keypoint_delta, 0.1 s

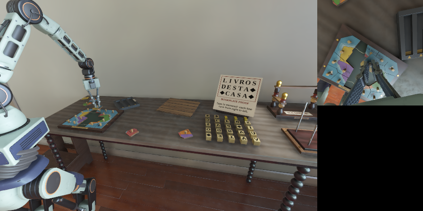R -461 402 959, 0 100 0, 85 0 53, 11. Base. Camera 488, -3 42 91, 100 7 0

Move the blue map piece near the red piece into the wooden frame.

R464504522503500500493500500 B500500500
